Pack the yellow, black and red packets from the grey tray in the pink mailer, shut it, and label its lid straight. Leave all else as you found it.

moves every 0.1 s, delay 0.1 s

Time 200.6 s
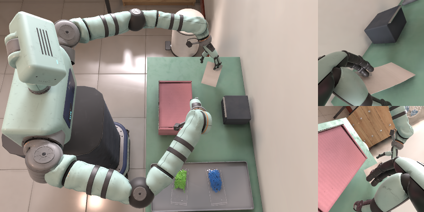C567 R541739346517599503500497600040t513513604i518565605m504566605e490702266 L564770422496597478415509553060t513497605i518425605m503424605e475715441

L488508510500498500500
L485507509500498500500
L482506508500498500500e487501518
L481505507500498500500e486499519
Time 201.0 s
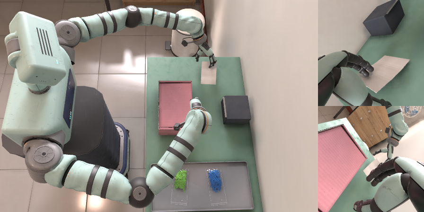C567 R541739346517599503500497600040t513513604i518565605m504566605e489702266 L558775426497597478414508550060t513497605i518425605m503424605e469717449

L480504505500498500500
L479503503
L478501501500499500500
L478500499500498500500
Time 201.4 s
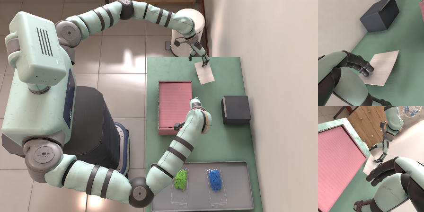C567 R541739346517599503500497600040t513513604i518565605m504566605e490702266 L550777428498598478412508548060t513497605i518425605m503424605e461716458

L477499497
L477499497499499501500
L479498497
L480499497500499500500
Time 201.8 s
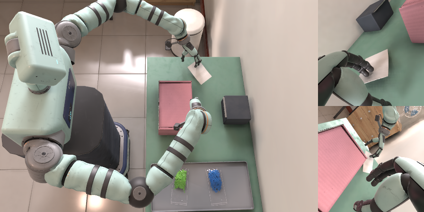C567 R541739346517599503500497600040t513513604i518565605m504566605e490702266 L540777427498597478411508546060t513497605i518425605m503424605e454713465

L481498496
L481498497
L483498497
L485498497
